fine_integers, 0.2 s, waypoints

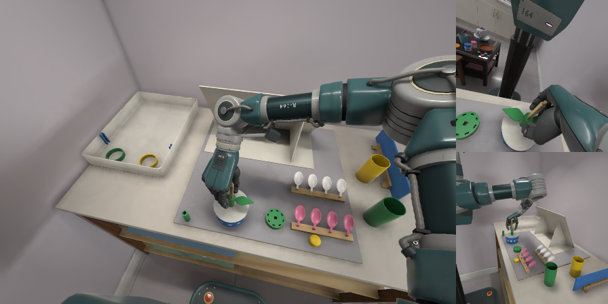R 343 53 121, -10 -19 -98, -95 31 3, 21, tips 15 21 124, 15 70 126, 7 43 70, -10 40 61, -21 39 55. Base. Camera 128 14 581, 62 13 -78, 21 -98 0
34302,5317,12111,17322,-23828,1463,2070,1480,2080,12439,1478,6996,12592,662,4303,6955,-967,3984,6144,-2127,3895,5510,0,0,0

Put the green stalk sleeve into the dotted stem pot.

34322,5320,12128,17319,-23826,1466,1878,1483,2308,12440,1478,6996,12492,660,4383,7248,-971,3888,6317,-2108,3869,5760,-13,-1,1
